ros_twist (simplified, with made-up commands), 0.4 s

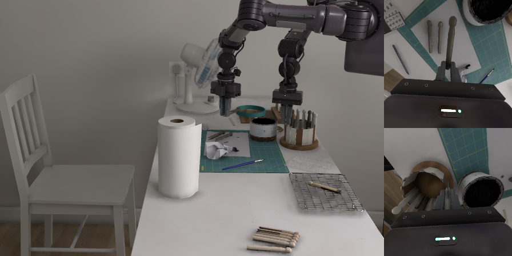R 370 22 90, 0 1 -100, 95 31 0, 12. L 553 180 127, 0 0 -100, -100 4 0, 11. Base. Camera -503 1811 687, 57 -76 -31, -80 -60 0

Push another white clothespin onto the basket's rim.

right_twist: {linear: {x: 0.000, y: 0.003, z: -0.030}, angular: {x: 0.00, y: 0.00, z: 0.00}}
right_gripper: {position: 0.000}
left_twist: {linear: {x: 0.000, y: 0.000, z: 0.000}, angular: {x: 0.00, y: 0.00, z: 0.00}}
left_gripper: {position: 0.000}
cmd_vel: {linear: {x: 0.000, y: 0.000}, angular: {z: 0.000}}
